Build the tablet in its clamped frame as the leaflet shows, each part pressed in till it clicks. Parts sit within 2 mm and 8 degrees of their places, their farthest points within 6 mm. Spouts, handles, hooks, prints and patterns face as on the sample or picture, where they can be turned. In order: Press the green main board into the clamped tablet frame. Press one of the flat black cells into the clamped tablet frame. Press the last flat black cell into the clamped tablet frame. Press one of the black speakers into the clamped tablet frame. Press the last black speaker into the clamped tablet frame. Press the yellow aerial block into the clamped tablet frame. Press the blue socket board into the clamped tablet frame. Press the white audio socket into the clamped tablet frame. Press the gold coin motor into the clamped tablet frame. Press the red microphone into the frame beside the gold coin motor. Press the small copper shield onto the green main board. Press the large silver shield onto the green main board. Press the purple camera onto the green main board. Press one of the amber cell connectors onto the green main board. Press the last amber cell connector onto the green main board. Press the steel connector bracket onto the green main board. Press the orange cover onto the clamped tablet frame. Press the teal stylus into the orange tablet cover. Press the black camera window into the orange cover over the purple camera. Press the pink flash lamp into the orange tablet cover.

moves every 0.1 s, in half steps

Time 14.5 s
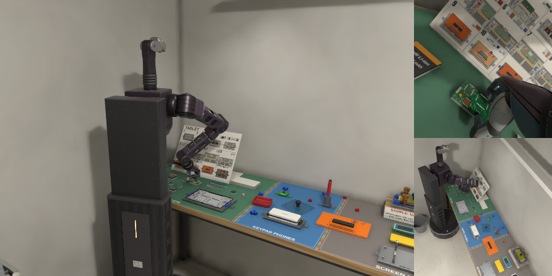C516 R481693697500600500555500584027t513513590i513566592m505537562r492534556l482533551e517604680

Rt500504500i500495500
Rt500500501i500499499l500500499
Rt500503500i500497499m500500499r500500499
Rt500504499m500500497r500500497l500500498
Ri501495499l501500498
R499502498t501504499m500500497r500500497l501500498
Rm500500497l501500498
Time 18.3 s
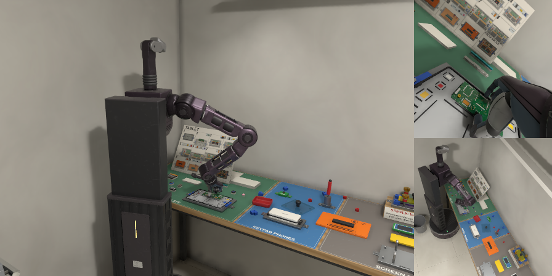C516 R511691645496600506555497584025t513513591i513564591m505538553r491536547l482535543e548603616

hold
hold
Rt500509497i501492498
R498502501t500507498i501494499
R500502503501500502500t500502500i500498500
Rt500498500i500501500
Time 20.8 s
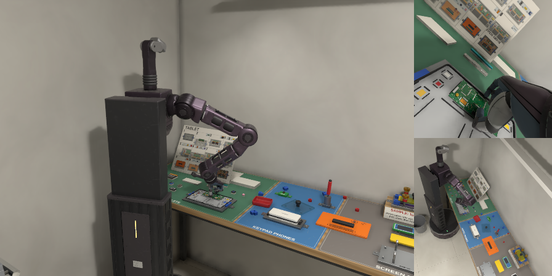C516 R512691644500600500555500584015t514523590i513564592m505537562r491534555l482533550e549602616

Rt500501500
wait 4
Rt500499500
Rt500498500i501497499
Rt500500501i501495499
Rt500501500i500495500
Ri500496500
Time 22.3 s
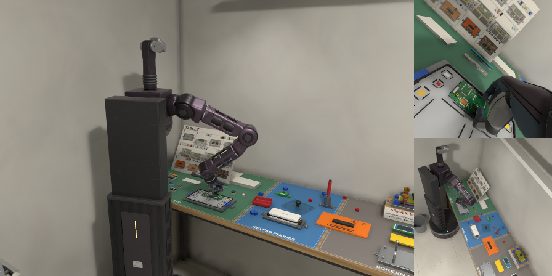C516 R512691644500600500555500584009t514523590i515552592m505537562r491534555l482533550e549602616

Ri500495500
Ri500495500
Ri501495500
Ri501495500
Ri501495499
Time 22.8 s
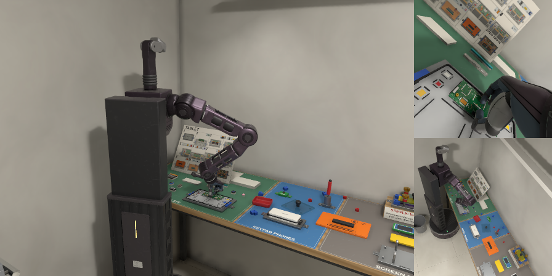C516 R512691644500600500555500584007t514521590i516545592m505537562r491534555l482533550e549602616

Rt500504499i500498498
Rt500504500i500498500
Rt500504500
Rt500504501
Rt500505500
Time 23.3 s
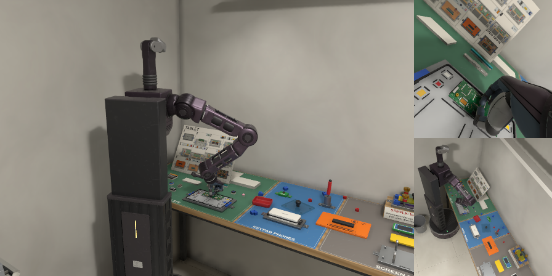C516 R512691644500600500555500584000t514527591i516542592m505537562r491534555l482533550e549602616

Rt500506500
Rt500506500
Rt500505500
R498500501t500505500
R498506501t500501499i500498499
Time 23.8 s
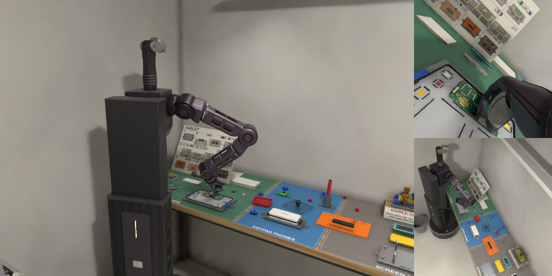C516 R512691644500600500555500584000t514533591i516543592m505537562r491534555l482533550e549602616

R498512501t501502498i501497498m500500498r500500499l500500499
R498514501t501502498m500500497r500500498l500500498
R498518501t501504499i501496498
R500522503t501507498i501494497m500500497r500500498l501500498
R500526503t502508497i501493496r500500498l501500498
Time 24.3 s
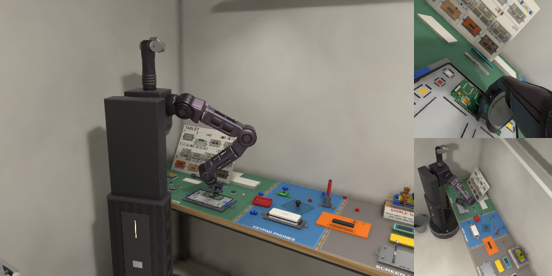C516 R512692644500600501555499584000t513534588i516541590m506537558r491534553l482533548e548603617

R501526502497500500500m500500497r500500498
R501522502r500500498l500500498
R501510502m500500497r500500498
R501498502t502508498
R500482500t502505499i501497498m500500501r500501500
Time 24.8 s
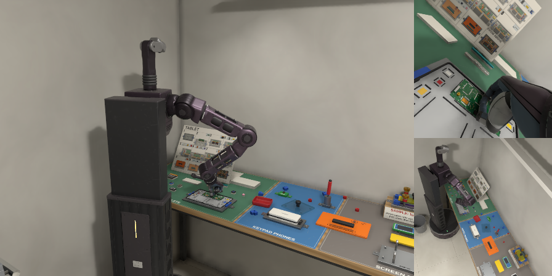C516 R512692644500600500555500584000t513534589i516541591m506537555r492534550l482533545e548603616

R498470501t501498501i499505500m500500504r500500502l500500502
R498478501t501494501i498510501m500500505r500501504l500500503
R498492501t500493502i498509501m500500505
R498498501t500495501m500500504
Rr500500501l500500501
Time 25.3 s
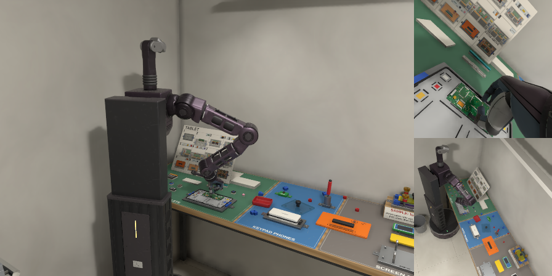C516 R512688644500600500555500584004t514527591i515552592m506537562r492535554l482533548e549600615

Rl500500501
Rr500499501
R495496504500494500500t500489500i499511500l501500501
R490488510500482500500t499481504i498522505
R478482521500464500500t498479510i498521509r500500501
R462482539500444500500t499484508i499514507
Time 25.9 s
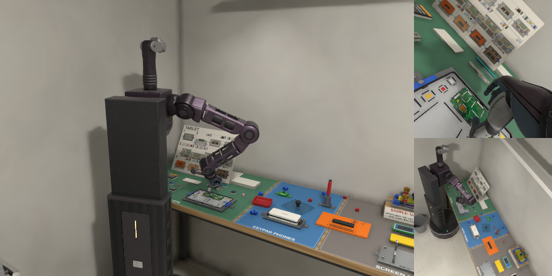C516 R509686648500600500538500593036t513507598i513574599m506537562r492534555l482533550e550598615

R446484558500428500500i500507503e506486525
R431488572500420500500t500496501i500503501e504494542
R423492580500416500500e498504554
R420494583500418500500e494508569
R422496583500424500500e488508587
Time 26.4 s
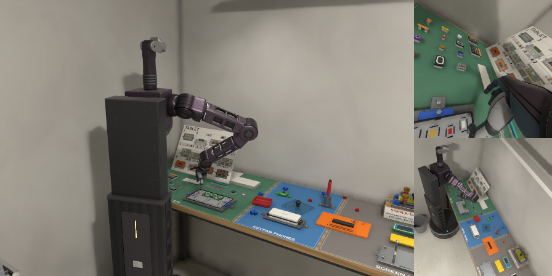C516 R490683667500600500466500594044t513501600i513578601m506537562r492534556l482533550e550598627

R422498583500432500500e480506603
R422498583500442500500e468502617
R421500582500452500500e457496622
R421502582500460500500e442494623
R423502580500468500500
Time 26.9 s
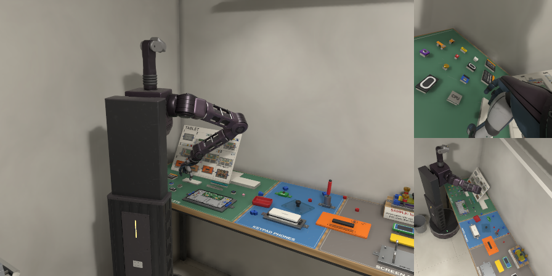C516 R470684690500600500427500568044t513501600i513578601m506537562r492534556l482533550e541598658

R421502582500476500500
R420504580500482500500
R426508575500484500500
R436508565500486500500
R450508550500490500500
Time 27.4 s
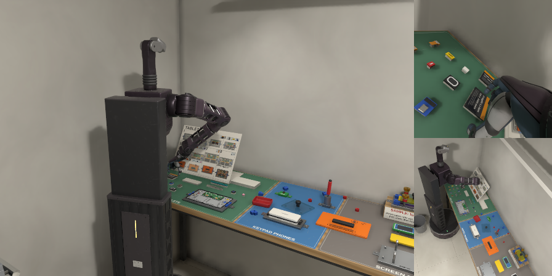C516 R452685710500600500416500555044t513501600i513578601m506537562r492534556l482533550e520596682

R467510530
R481508514
hold
hold
R499500498
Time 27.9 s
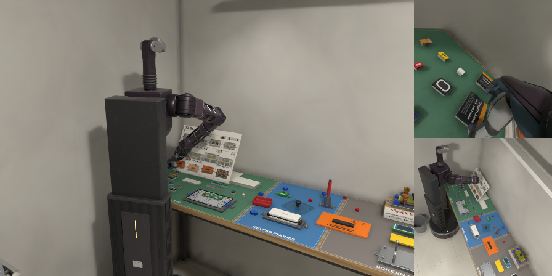C516 R449687713500600500416500554044t513501600i513578601m506537562r492534556l482533550e514596686

hold
R499504498
R499514498
R499518498
R499518498
R499516498
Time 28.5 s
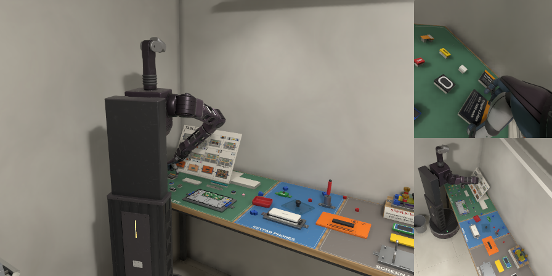C516 R449690713500600500416500554044t513501600i513578601m506537562r492534556l482533550e513599685

R497514500
R497510500t500504495i500495494
R497506500t500505494
Rt500505494i500495494
R499500498t500503496i500496496
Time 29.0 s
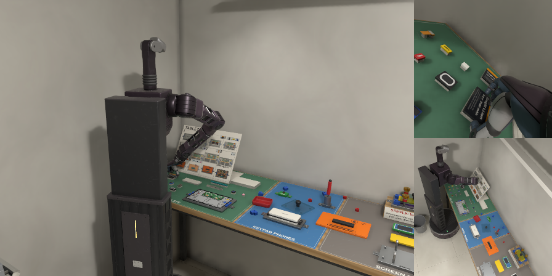C516 R449693713500600500416500554037t513505595i513574595m506537562r492534556l482533550e512601685

Rt500502502i500496501r500500499
Rt500504503i501493502m500500497r500500498l500500498
Rt500507503i501492502r500500497
R499494496500496500500t500508500i501493499
R504484489500492500500m500500497r500500498l501500498
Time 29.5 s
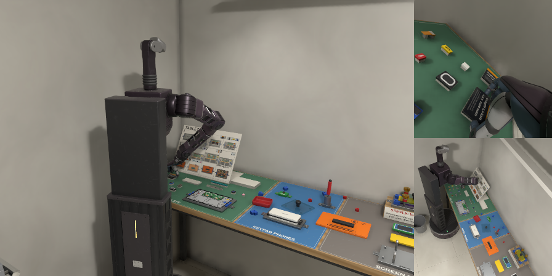C516 R449692712500600500415500553036t513506597i513572596m506537560r492534553l482533548e513601685

R516476475500488500500r500500498
R532474453500484500500m500500497r500500498l501500498
R552476429500482500500
R564480409500482500500m500500497r500500498l500500498
R572484399500484500500e578480441
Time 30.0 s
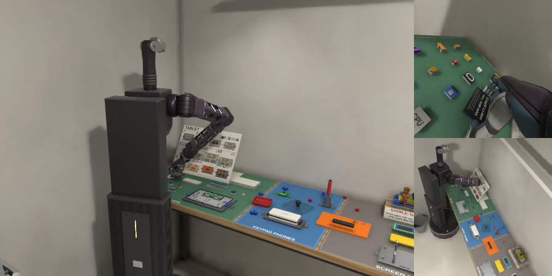C516 R460686698500600500409500541036t513506596i513572596m506537556r492534550l483533546e526594678

R574488395500484500500
R572492396498488501500m500501498r500501498l500501499
R575496396497492500500
R575498396
R574498395500500500500
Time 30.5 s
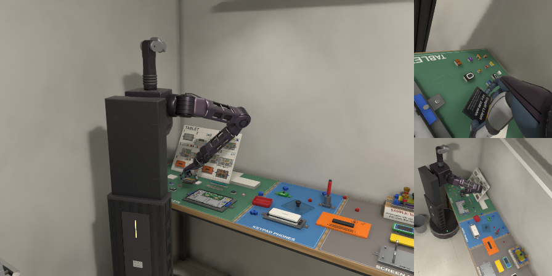C516 R480684670500600500405500533036t513506596i513572596m506538553r492535548l482534544e545590655

R574500395500506500500t501507499r499501499l500501499
R573502398499510498500
R564502409499512498500
R546504435500510500500
R532504456500508500500
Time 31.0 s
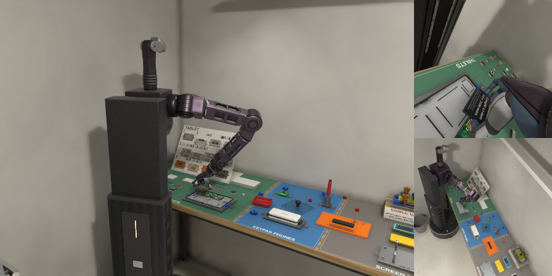C516 R497685646500600501408499540036t513506596i513572596m506538553r491536547l482535543e554586623

R527504462497506500500
R528504461497506500500
R528504464500508500500
R523504468500508500500
R521504472499506498500
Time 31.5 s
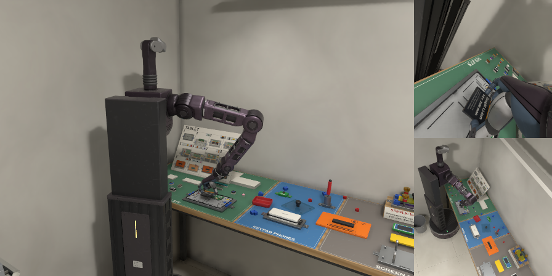C516 R504686635499600500411500546036t513506596i513572596m506538553r491536547l482535543e553584609

R519504476500506500500
R518504477502506499500
R518506474502508499500
R518510477500510500500
R514514482500510500500
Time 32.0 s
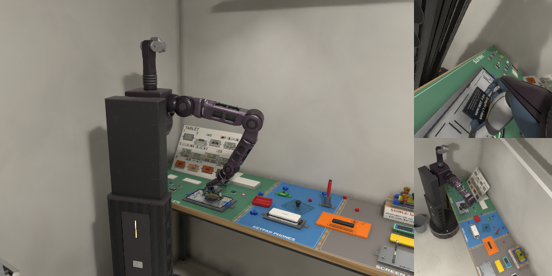C516 R510688628500600500415500552036t513506596i513572596m506538553r491536547l482535543e553583605

R506510491
hold
hold
hold
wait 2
R496498501
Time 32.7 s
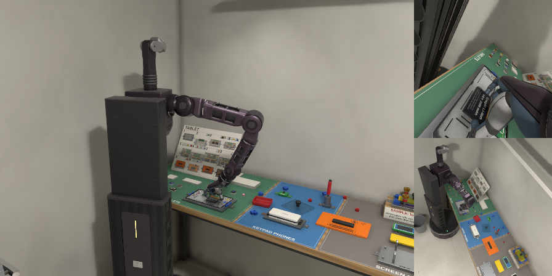C516 R511689627500600500416500554036t513506596i513572596m506538553r491536547l482535543e552583604

hold
hold
hold
R501504502496502501500
R503508500491502502500
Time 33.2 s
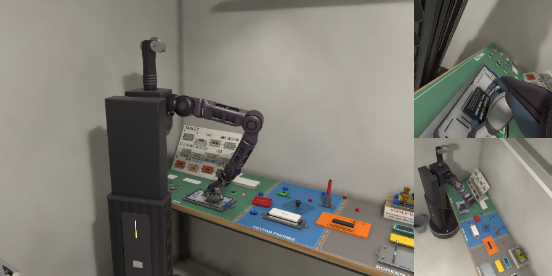C516 R511690627499600498416500555036t513506596i513572596m506538553r491536547l482535543e552584604

R503510500493502500500
R500508500
hold
R497502500
hold
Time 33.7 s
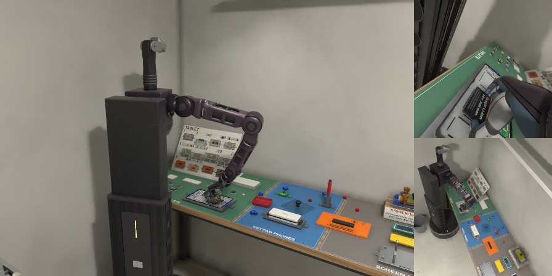C516 R511691627499600496417501555036t513506596i513572595m506538553r491536547l482535543e552585605

hold
R498500501500498500500t500509499i501491499
R498500501501498502500t500507499i501493499
Rt500502500i500497500
R498498501t500499502i500501502
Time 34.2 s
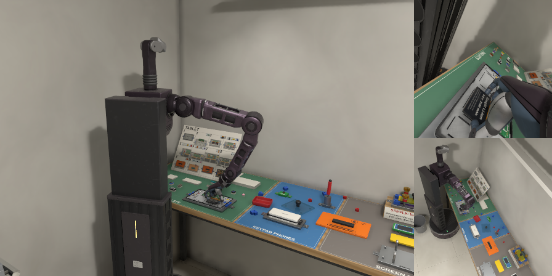C516 R511691627498600497416500554037t513505596i513572595m506538553r491536547l482535543e552585605

R498496501t500499503i500502503
R498494501t500499503
R498488501502500499500i500500501
R498482501503500498500t500501497i500496494m499499510r500498508l501498507
R496486501505500496500t500511492i501489493
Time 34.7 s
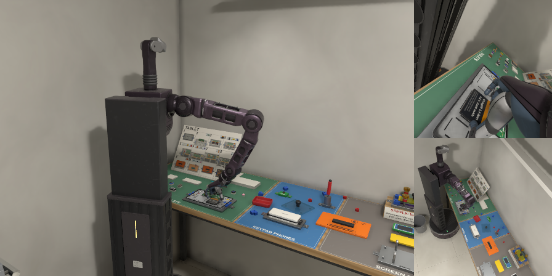C516 R511688627499600498416500554035t513506597i513571595m505536558r491534552l482533547e552583605

R497496502i501489495
R497504502502500499500t500508495i500497498m500500502r500500502l500500502
R497508502t500501498i500499499
R497508500t500503499i500496499m500500499r500500499l500500499
R498508501t500501500i500497500m501500500r501500500l500499500
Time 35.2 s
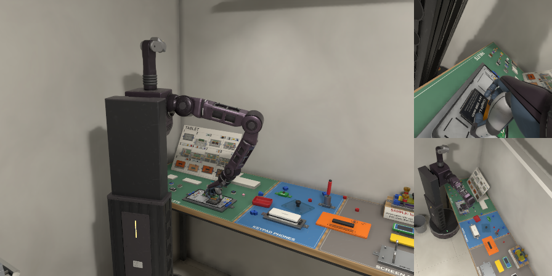C516 R511690628500600500416500554020t513516590i514562591m505537562r491534555l482533550e552584604

R498506501t500501500i500497500l501500500
R498504501i500501500m500500501r500500501l500500501
hold
R498502501
R497506500
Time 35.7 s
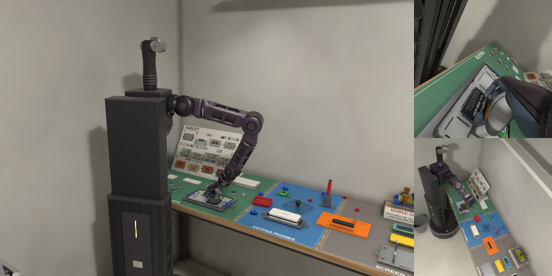C516 R511691628500600500416500554020t513517590i514562591m505537563r492534556l482533550e552585604

R497508500
R497510500
R498516501500500500500i500500501
R500520500i500500502
R500522500t501500501
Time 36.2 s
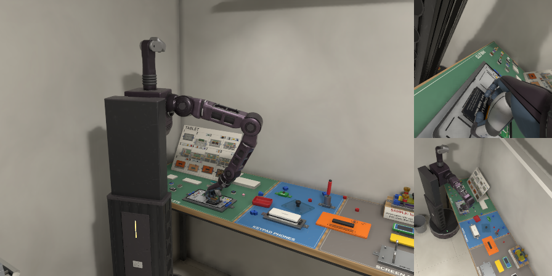C516 R511692628500600500416500554020t513517589i514562589m505537563r492534556l482533550e552586604

hold
R500518500i500500504
R499508498i499500504
R499496498t501500502
R500484500t501500502i499500504
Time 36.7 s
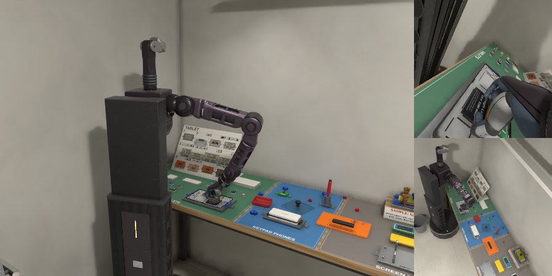C516 R511691628500600500416500554020t514517591i514562592m505537563r492534556l482533550e552586604

R500474500t500500501i499501503
R496476501i500500499
Rt499500499
Ri500500498
Ri500500499
hold
R498500501
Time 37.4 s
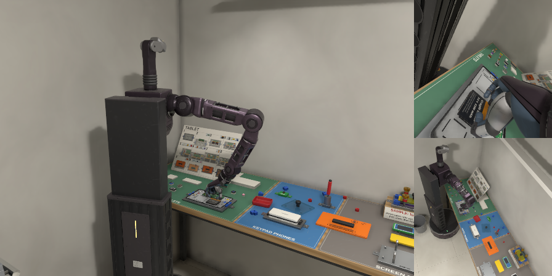C516 R511688628500600500416500554020t513517590i514562592m505537563r492534556l482533550e553582604

R495496504500498500500t499491503i499511504
R488488511500494500500t499486508i499514507
R483486518500492500500
R478490521500494500500t500493504
R478494521500494500500
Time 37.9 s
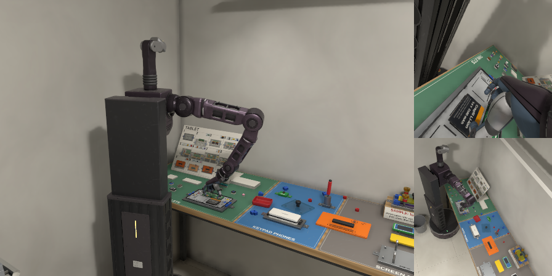C516 R509686630500600500414500551040t512504598i513575598m505537563r492534556l482533550e553582605

R480494523500494500500
R478496524500496500500
R478496524500496500500
R478496527500494500500
R474496529
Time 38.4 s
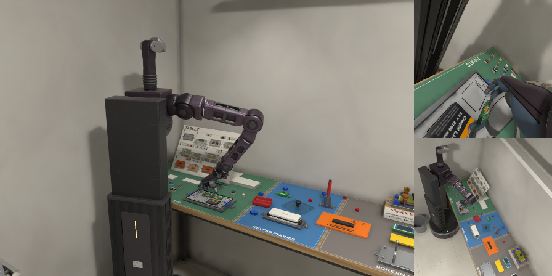C516 R503684637500600501411500547041t513502598i513576599m505537563r492534556l482533550e553584610

R474498532500496500500
R476498528498494501500
R476496528500494500500
R474496529500494500500
R466498538499494498500e498508564
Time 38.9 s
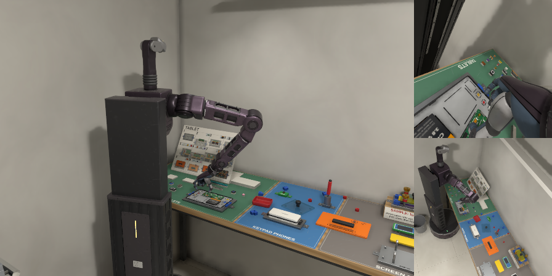C516 R497684644500600501410500543041t513502598i513576599m505537563r492534556l482533550e554586620

R445498564499490498500
R426498585500488500500
R420498593500490500500
R418498594500492500500
R418498594500494500500
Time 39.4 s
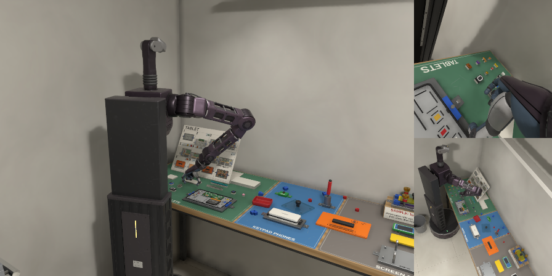C516 R479683666500600500406500534041t513502598i513576599m505537563r492534556l482533550e547591651

R418500594
R418500591
R420500590501502502500
R420502593501506502500
R418502591500510500500
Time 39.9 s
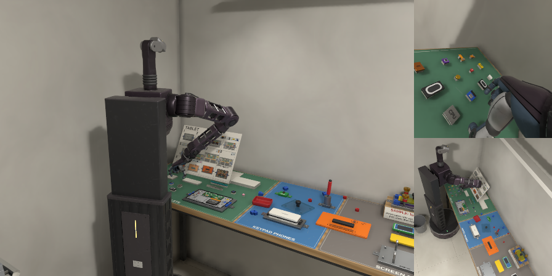C516 R458684691500600500406500535041t513502598i513576599m505537563r492534556l482533550e528594677

R418504591502512499500
R418504591503514500500
R420506590501514502500
R425506586500516500500
R432506579502516499500
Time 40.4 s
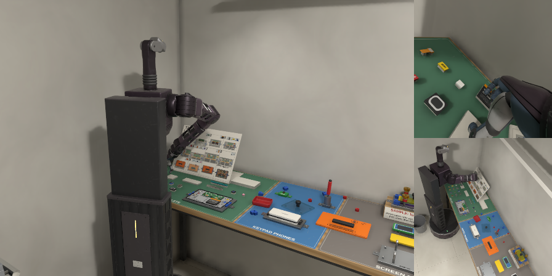C516 R439685713500600499410500544041t513502598i513576599m505537563r492534556l482533550e503594691

R446508561502514499500
R464512539503510500500
R481510522503508500500
R493504508
hold
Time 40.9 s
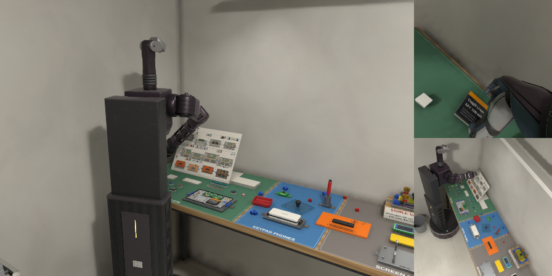C516 R429687726500600500416500554041t513502598i513576599m505537563r492534556l482533550e491596694

R499502498
hold
R499500498
hold
hold
R500500497
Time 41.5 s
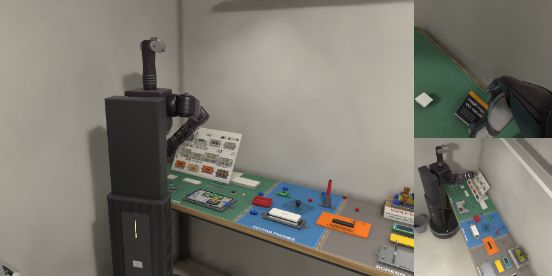C516 R429687726500600500416500554041t513502598i513576599m505537563r492534556l482533550e491596694

R502500496
hold
hold
hold
R496508498
R493516498500502500500
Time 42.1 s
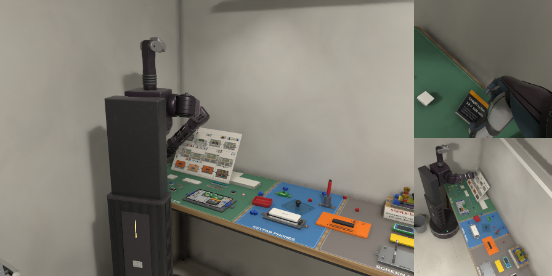C516 R429688726500600500416500554041t513502598i513576599m505537563r492534556l482533550e492597694

R494518499
R497514500
R499512498
R499510498t500503497i500495495
R499508498t500505494i500495494
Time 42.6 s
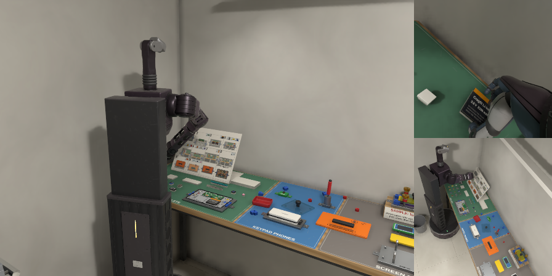C516 R428692726500600500416500554041t513503598i513575598m505537563r492534556l482533550e490601692

R499506498i500496494
Rt500504495i500496497
Rt500502500i500498499
Rt500504501i501495499m500500499r500500499l501500499
Rt500506501i501492499m500500497r500500497l501500498
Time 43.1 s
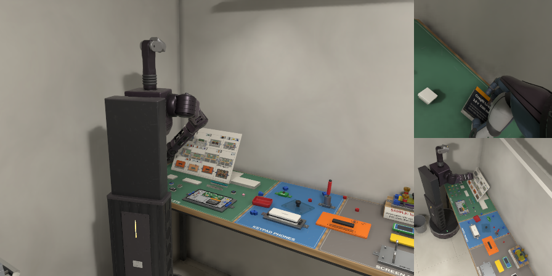C516 R428693725500600500416500554033t513508593i513570592m505537563r492534555l482533550e490601692

R499498498t500507500
R504488495500502500500t500505499i500495499m500500497l501500498
R509480486500506500500m500500497r500500498l500500498
R524476465499516498500t500506499i501495499r500500498l500500498
R539476446499526498500t500507499i501493499m500500497r500500498l500500498
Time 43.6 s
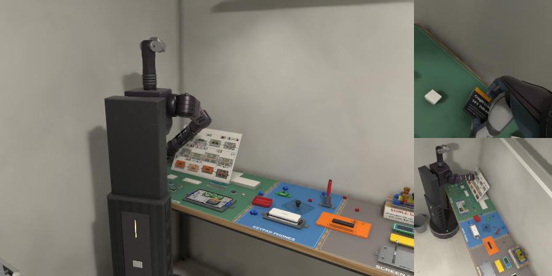C516 R430690723500600500418500557032t513508593i513569592m505537558r492534552l482533547e497602690

R556476425500536500500
R567480412501542502500m500500498r500500498l500501498e601546424
R570486407500546500500t500507498m500500498r500500498
R569490406500546500500m500500498l500501498
R569494406500546500500m500501498r500501498
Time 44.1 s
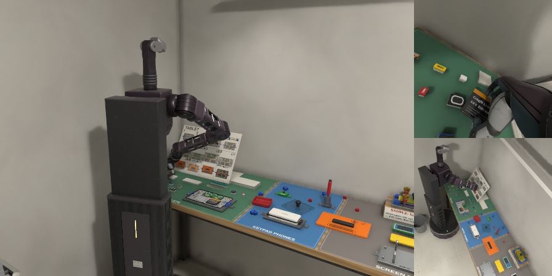C516 R448685700500600500447500585031t513509592i513568592m505537554r492533549l482534544e522613670

R571496404500546500500i501493498l500501499e558528407
R571498404499546498500e548520411
R570500403499546498500e543516408
R571502404499546498500t500506499r500501499e539510406
R571502404500546500500e536504395
